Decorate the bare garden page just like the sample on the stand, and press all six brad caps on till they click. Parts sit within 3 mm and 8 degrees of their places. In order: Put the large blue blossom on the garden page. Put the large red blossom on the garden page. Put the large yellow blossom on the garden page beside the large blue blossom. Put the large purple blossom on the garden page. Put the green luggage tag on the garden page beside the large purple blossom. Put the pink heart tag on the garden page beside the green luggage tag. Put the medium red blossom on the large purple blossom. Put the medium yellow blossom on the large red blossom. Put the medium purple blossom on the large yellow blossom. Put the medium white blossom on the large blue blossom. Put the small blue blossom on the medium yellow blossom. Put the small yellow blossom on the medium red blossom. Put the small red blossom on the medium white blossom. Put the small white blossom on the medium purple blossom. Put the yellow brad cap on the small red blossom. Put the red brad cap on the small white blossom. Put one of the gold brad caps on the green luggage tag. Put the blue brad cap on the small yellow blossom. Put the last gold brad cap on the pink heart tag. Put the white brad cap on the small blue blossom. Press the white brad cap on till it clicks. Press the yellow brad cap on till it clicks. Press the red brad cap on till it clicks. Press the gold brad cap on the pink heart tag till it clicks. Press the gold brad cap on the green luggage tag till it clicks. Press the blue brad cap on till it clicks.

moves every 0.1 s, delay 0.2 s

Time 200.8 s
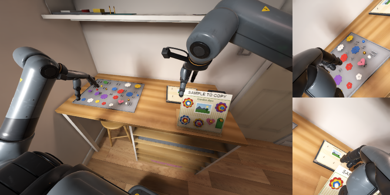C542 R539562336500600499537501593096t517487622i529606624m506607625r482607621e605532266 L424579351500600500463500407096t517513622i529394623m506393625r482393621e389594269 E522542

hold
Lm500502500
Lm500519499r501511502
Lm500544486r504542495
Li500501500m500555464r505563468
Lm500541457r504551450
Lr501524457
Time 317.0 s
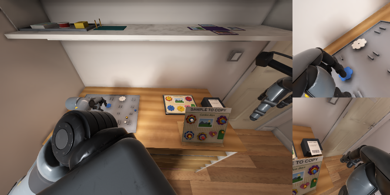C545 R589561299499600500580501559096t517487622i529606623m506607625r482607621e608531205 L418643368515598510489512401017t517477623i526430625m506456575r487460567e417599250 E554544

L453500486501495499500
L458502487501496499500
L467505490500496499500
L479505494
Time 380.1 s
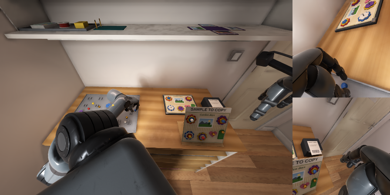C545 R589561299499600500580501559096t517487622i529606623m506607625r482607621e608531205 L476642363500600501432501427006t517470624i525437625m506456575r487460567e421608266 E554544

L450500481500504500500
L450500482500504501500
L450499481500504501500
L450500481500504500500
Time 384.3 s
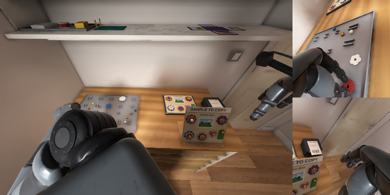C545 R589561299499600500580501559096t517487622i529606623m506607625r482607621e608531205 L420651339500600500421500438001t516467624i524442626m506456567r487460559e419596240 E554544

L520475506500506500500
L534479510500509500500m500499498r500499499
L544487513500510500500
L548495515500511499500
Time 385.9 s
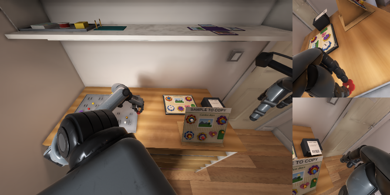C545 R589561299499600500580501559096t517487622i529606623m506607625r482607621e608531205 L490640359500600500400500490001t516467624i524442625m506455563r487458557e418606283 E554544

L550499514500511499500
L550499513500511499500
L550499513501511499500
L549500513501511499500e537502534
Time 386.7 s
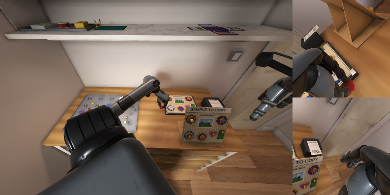C545 R589561299499600500580501559096t517487622i529606623m506607625r482607621e608531205 L533640372499600499403500523001t516467624i524442625m506455563r487458557e444609319 E554544

L532507507500507499500
L521509505500505499500
L510506502
hold
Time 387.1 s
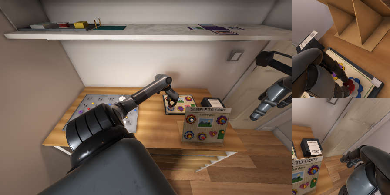C545 R589561299499600500580501559096t517487622i529606623m506607625r482607621e608531205 L549642376500600499406500534001t516467624i524442625m506455563r487458557e461606329 E554544

L499500500
hold
L500501500500499501500
L500502501498497503500
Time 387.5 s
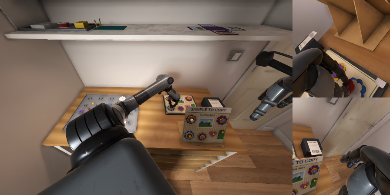C545 R589561299499600500580501559096t517487622i529606623m506607625r482607621e608531205 L551643376500600500407500536001t516467624i524443625m506455563r487458557e464606330 E554544

L500503502496495504500
L500504502497496503500
L500504500
L500503499
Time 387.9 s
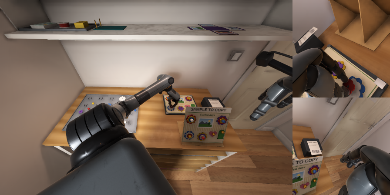C545 R589561299499600500580501559096t517487622i529606623m506607625r482607621e608531205 L551644377496600496405498531001t516467624i524442625m506455563r487458557e465606330 E554544

L500503499
L500502500
hold
hold
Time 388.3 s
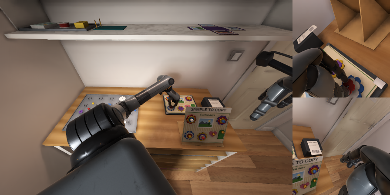C545 R589561299499600500580501559096t517487622i529606623m506607625r482607621e608531205 L551646377496600496405497530001t516467624i524443625m506455563r487458557e465606330 E554544

L500503500
L500505500
L500504500
hold
hold
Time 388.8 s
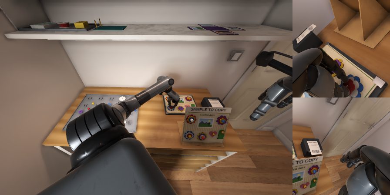C545 R589561299499600500580501559096t517487622i529606623m506607625r482607621e608531205 L551647377496600496405497530001t516467624i524443625m506455563r487458557e466606330 E554544

Lt502491497i499509497m500501501
Lt502496498i500504498m500501505r500501504
Lt501501499i500497499m500501508r500502508
Lt501503500i500495500m500499508r500500507
Lt501503500i501495500m500500506r500500506
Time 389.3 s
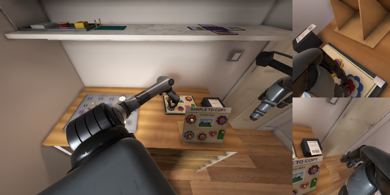C545 R589561299499600500580501559096t517487622i529606623m506607625r482607621e608531205 L551647377496600496405497530001t516467624i524442625m506456566r487459559e466606330 E554544

Lt500504500i500495500m500500504r500500503
Lt500503500i500496500r500501502
Li500499500
L500498500i500501500
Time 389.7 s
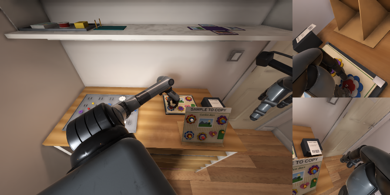C545 R589561299499600500580501559096t517487622i529606623m506607625r482607621e608531205 L551647377496600496405497530007t517470623i525437625m506456574r487459566e466606330 E554544

L500496500
L495493498t500499500
L486490496500498500500
L474491493500496500500
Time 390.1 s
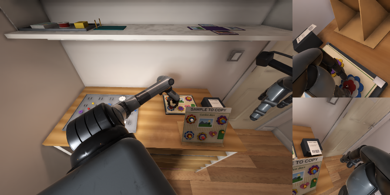C545 R589561299499600500580501559096t517487622i529606623m506607625r482607621e608531205 L550646377496600496405497530008t517471623i525437625m506456575r487460567e465606330 E554544

L462494489500493500500
L454498486500491500500
L451499485500490500500
L450499485501490500500
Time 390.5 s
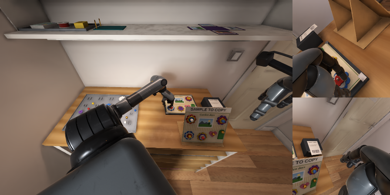C545 R589561299499600500580501559096t517487622i529606623m506607625r482607621e608531205 L538643373496600496403497523007t517470623i525437625m506456575r487460567e454607325 E554544

L450500485501490500500e461502463
L451501485500490500500
L451501485500490500500
L449500485500490501500
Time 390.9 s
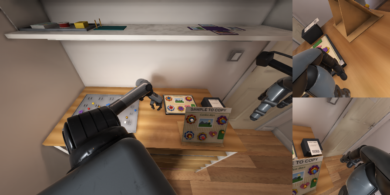C545 R589561299499600500580501559096t517487622i529606623m506607625r482607621e608531205 L516643366498600497400498508007t517470623i525437625m506456575r487460567e435609311 E554544

L450500484500490501500
L451500484500490500500
L450500484501490500500
L451500485501490501500
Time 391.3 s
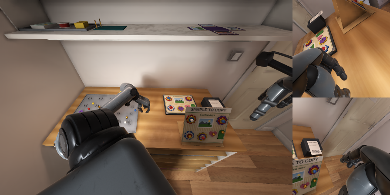C545 R589561299499600500580501559096t517487622i529606623m506607625r482607621e609531205 L495643359499600498400499492007t517470623i525437625m506456575r487460567e421607292 E554544

L451500484500490501500e491490456
L451500484500491500500
L450501484500490500500
L451500484500490500500e505495460
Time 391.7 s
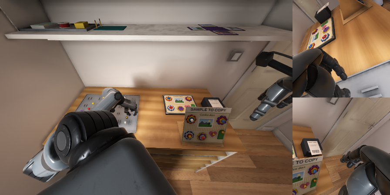C545 R589561299499600500580501559096t517487622i529606623m506607625r482607621e608531205 L473643352499600499403499477007t517470623i525437625m506456575r487460567e414602271 E554544

L451500483500490500500e513501462
L452501483500490501500e510497467
L453502484500491501500
L458503487501492500500
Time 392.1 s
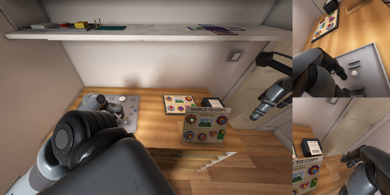C545 R589561299499600500580501559096t517487622i529606623m506607625r482607621e608531205 L451643346500600500407500463007t517470623i525437625m506456575r487460567e416600253 E554544

L468505489501494500500
L480506493500496500500
L491503497
hold
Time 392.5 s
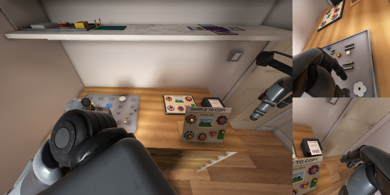C545 R589561299499600500580501559096t517487622i529606623m506607625r482607621e609531205 L435645340500600501412501453007t517470623i525437625m506456575r487460567e418596243 E554544

hold
hold
L503506497
L505511494500499500500
L505512494
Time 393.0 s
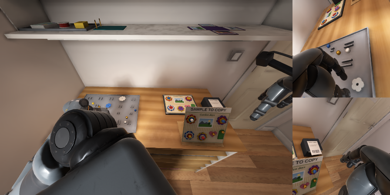C545 R589561299499600500580501559096t517487622i529606623m506607625r482607621e608531205 L434645340500600500412501452007t517470623i525437625m506456575r487460567e418596242 E554544

L503512495
L502510498
L501507500
L500503500
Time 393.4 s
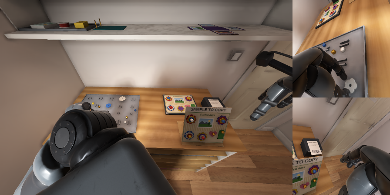C545 R589561299499600500580501559096t517487622i529606623m506607625r482607621e608531205 L436650338500600500413501451007t517470623i525437625m506456575r487460567e421597240 E554544

hold
Lt500497500i500502500
Lt501494498i500506498m500501498r500500497
Lt501492498i500507498m500500497
Lr500500497
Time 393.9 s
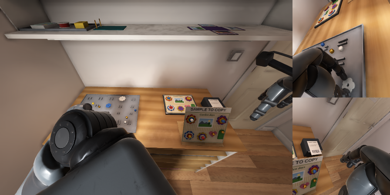C545 R589561299499600500580501559096t517487622i529606623m506607625r482607621e608531205 L436652338501600501413501451006t517470623i525438625m506456575r487460567e421597240 E554544

Lm500500497r500500497
L499498500m500500497r500500497
L499496500m500500497r500500497
L500496500m500500497r500500497
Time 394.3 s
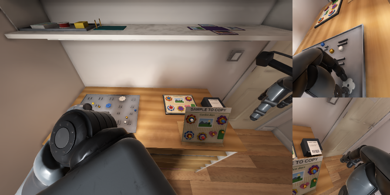C545 R589561299499600500580501559096t517487622i529606623m506607625r482607621e608531205 L436652338501600501413501451002t517467623i525440624m506456571r487460563e421597240 E554544

Lt500497499i500503499m500500497
Lt500499500i500501500r500499499
hold
L500498500m500500501r500499501
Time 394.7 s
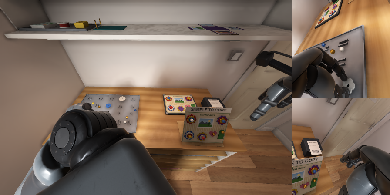C545 R589561299499600500580501559096t517487622i529606623m506607625r482607621e608531205 L436651338500600500413501451002t517467623i525440624m506456567r487460559e421597240 E554544

L503489501500501500500m500500502
L509479503500502500500r500500502
L522476507500505500500
L535480510500508500500
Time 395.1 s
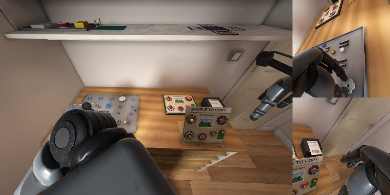C545 R589561299499600500580501559096t517487622i529606623m506607625r482607621e608531205 L436649338500600501412501452002t517467623i525440624m506456567r487459560e420596240 E554544

L545488513499509500500
L550495515499509500500
L550499515500509500500
L550500514501509500500e502516532
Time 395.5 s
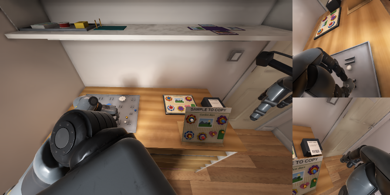C545 R589561299499600500580501559096t517487622i529606623m506607625r482607621e608531206 L450640342500600500408500461002t517467623i525440624m506456568r487459561e417597247 E554544

L550499514500509499500e505517536
L551499515500509499500e506516540
L550500514500509500500
L550501514500509500500
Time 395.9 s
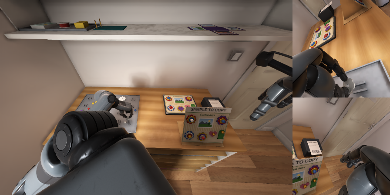C545 R589561299499600500580501559096t517487622i529606623m506607625r482607621e608531205 L472640348500600500403500474002t517467623i525440624m506456568r487459561e417604262 E554544

L551500514501509499500t501498499i500502499
L550499514501509499500t501497499i500503499r500500499
L551499514500509499500m500500499r500500498
L550500513500509499500t501496499i500504499m500500498r500499498e527509541
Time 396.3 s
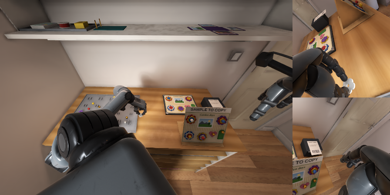C545 R589561299499600500580501559096t517487622i529606623m506607625r482607621e608531205 L494640354500600500401500487002t517467623i525440624m506456568r487459561e421610281 E554544

L551500513500509499500t501495499i500505499m500500497r500499498e531508540
L550500513500509500500m500500497r500499498e532505539
L551499513501509499500r500499498
L551499513501509499500m500499498
